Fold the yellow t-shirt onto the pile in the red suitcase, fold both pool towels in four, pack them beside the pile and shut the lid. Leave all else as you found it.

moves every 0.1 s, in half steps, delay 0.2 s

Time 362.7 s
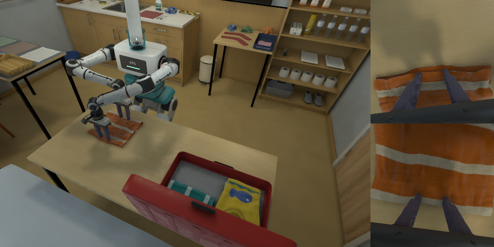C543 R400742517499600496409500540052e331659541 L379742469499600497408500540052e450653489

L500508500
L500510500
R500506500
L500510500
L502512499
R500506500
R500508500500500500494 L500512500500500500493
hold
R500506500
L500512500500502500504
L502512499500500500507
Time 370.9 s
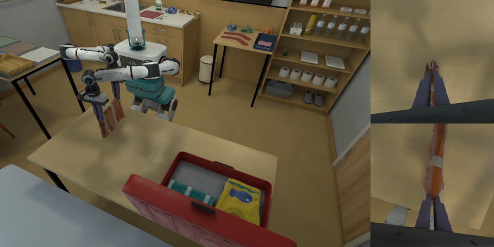C543 R394700519495599488402497521007e326637549 L384699467496600496402497522008e460632490

R473478499494474508500 L524478497495472505500
R472478497494472508500 L527478499495472505500
R472478496491470507500 L527476499496470507500
R471478494492468508500 L527476501496468507500
R473476491492466508500 L526478503496468507500e534474509
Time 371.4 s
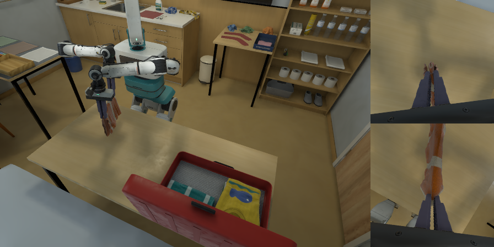C543 R387694519493598481400492498007e321636554 L391694466492599490400492498008e469626491

R474478491492466508500 L526480503496466507500e532474512
R474480491490466509500 L524480506496466507500e532478512
R474482489491466513500 L523482506497466511500e536480511
R473482487494466516500 L523482506496468516500
R475482484495468518500 L523484506496468516500
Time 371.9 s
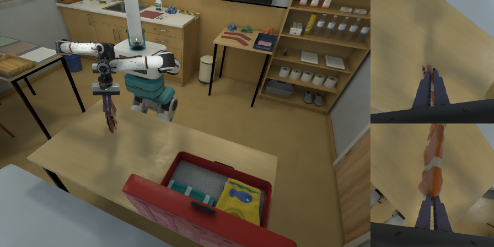C543 R380688517493595470407483468007e314637561 L398688467488598483407483468008e480620493

R474484482495470518500 L521486509496468516500
R474486482496470516500 L520486511496470516500
R476486480496470516500 L520486513496472516500
R478488479496472516500 L520486513498474515500e536484519
R479490479496476514500 L518488514497474513500
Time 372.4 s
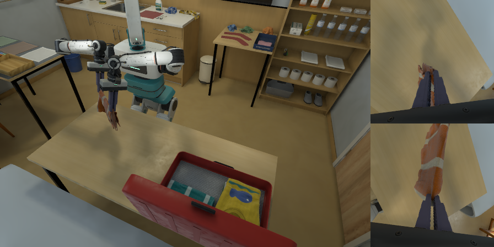C543 R373684513489592463422469445007e312637565 L403684469481595475422470445008e492616496

R481490478495478512500 L515490515497476511500
R482492480495478512500 L515492515497478511500
R486494479497480511500 L514494513497480511500
R488494480496482509500 L512494511498484509500
R489494482496484509500e494498510 L510496512498486509500
